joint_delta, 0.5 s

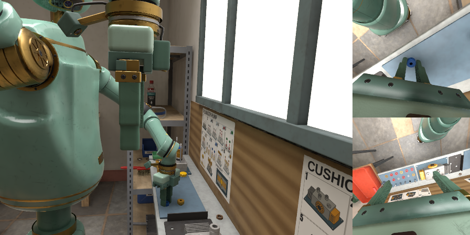R joints 17 137 -17 130 150 -76 40, 276 -402 414, 0 0 -100, 0 100 0, 110. L joints 54 31 -92 96 78 -86 55, 361 125 16, -1 0 -100, 67 74 -1, 23. Torso joints 436. Base. Camera 299 -715 480, 11 98 -16, 99 -10 3

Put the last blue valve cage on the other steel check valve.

R500500500501500500500500 L519527505539524477511477 B500500500
